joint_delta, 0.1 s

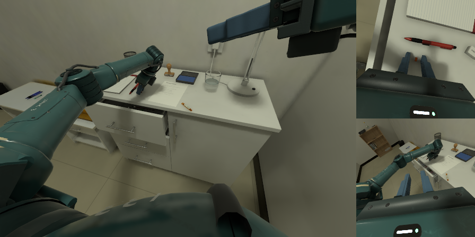R joints 82 25 -34 129 -99 79 39, 337 23 558, 35 86 -38, 90 -42 -12, 27. L joints 83 29 -82 49 -127 100 109, 618 380 234, 0 50 -86, 100 2 1, 28. Torso joints 231. Camera 107 23 601, 69 20 -70, 28 -96 0

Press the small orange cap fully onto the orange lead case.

R500499499499500500499500 L498501501500502497500500
